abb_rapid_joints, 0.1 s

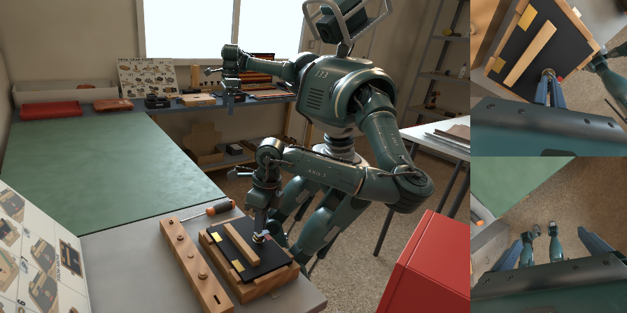R joints 91 43 -76 116 -83 103 -106, 388 -151 1054, 0 0 -100, 0 -100 0, 110. L joints 21 67 -22 110 70 -98 165, 387 391 896, 0 0 -100, -67 -74 0, 7. Torso joints 409. Base. Camera 600 962 1376, -20 -88 -43, -98 19 7
T_ROB_R: MoveAbsJ [91.2,43.2,-76.3,116.4,-82.6,102.6,-105.8], vmax, fine, tool0;
T_ROB_R: g_MoveTo 110.0;
T_ROB_L: MoveAbsJ [20.9,66.8,-22.0,110.2,69.5,-97.8,165.0], vmax, fine, tool0;
T_ROB_L: g_MoveTo 7.4;
Set_torso [408.9];
Set_base [0.0,0.0,0.0];

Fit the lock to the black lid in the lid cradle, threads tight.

T_ROB_L: MoveAbsJ [20.6,66.4,-22.0,110.0,69.0,-97.6,166.8], vmax, fine, tool0;
T_ROB_L: g_MoveTo 0.0;
Set_base [0.2,0.0,0.0];
